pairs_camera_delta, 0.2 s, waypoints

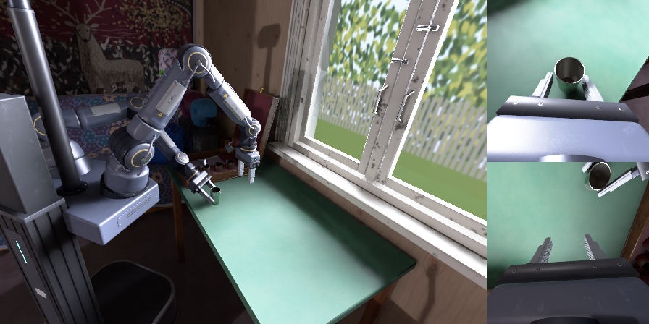R 10 61 1038, -6 89 45, -55 -40 73, 64. L -130 157 1094, 70 71 5, -34 40 -85, 58. Base. Camera 669, 6 -89 -45

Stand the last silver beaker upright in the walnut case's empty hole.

R: position x=+0 y=+0 z=+0 rotation rx=-0.1 ry=+0.0 rz=+0.0 | L: position x=-6 y=-7 z=-1 | base forward=+0 left=+0 turn_left=+0.0
